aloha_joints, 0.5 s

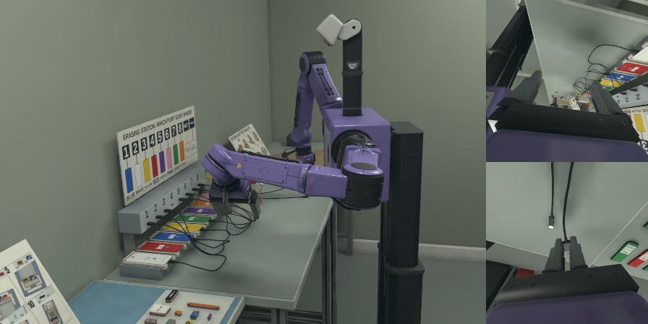R joints 164 29 -62 130 -12 -21 115, 174 -538 74, -11 -5 -99, 36 -93 1, 15. L joints 102 89 85 110 -17 -111 -43, 397 330 240, -12 -56 -82, 98 -21 0, 94. Torso joints 831. Base. Camera 261 1574 691, 9 -97 -24, -100 -8 -5
[1.778, 1.561, 1.489, 1.917, -0.292, -1.932, -0.758, 1.00, 2.855, 0.511, -1.075, 2.267, -0.214, -0.359, 2.009, 0.16, 0.831, 0.000, 0.000, 0.000]

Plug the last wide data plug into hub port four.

[1.780, 1.563, 1.491, 1.919, -0.292, -1.934, -0.755, 1.00, 3.000, 0.277, -1.162, 2.400, 0.088, -0.459, 0.915, 0.00, 0.830, 0.000, 0.000, 0.000]
